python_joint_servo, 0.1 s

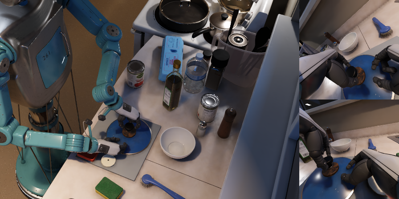R joints 3 17 -9 98 47 -41 30, 479 -144 38, 18 76 -62, 97 -22 0, 9, tips 18 29 124, 16 64 124, 7 44 73. L joints 67 -9 -90 66 28 -88 97, 493 -80 79, 0 1 -100, -95 -30 0, 25, tips 15 -19 125, 15 -75 126, 6 -43 74. Torso joints 444. Camera 814 -1000 1448, -16 61 -77, 94 33 6
right.servo_j([0.050, 0.300, -0.164, 1.709, 0.814, -0.711, 0.518])
right.gripper.move(0.009)
right.move_thumb(0.018, 0.029, 0.124)
right.move_index(0.016, 0.064, 0.124)
right.move_middle(0.007, 0.044, 0.073)
left.servo_j([1.172, -0.163, -1.565, 1.153, 0.492, -1.538, 1.690])
left.gripper.move(0.025)
left.move_thumb(0.015, -0.019, 0.125)
left.move_index(0.015, -0.075, 0.126)
left.move_middle(0.006, -0.043, 0.074)
torso.move(0.444)

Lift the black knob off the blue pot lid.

right.servo_j([0.051, 0.296, -0.169, 1.695, 0.809, -0.710, 0.514])
right.gripper.move(0.014)
right.move_thumb(0.015, 0.026, 0.124)
right.move_index(0.016, 0.067, 0.126)
left.servo_j([1.211, -0.002, -1.611, 1.336, 0.551, -1.279, 1.389])
left.move_middle(0.006, -0.043, 0.073)
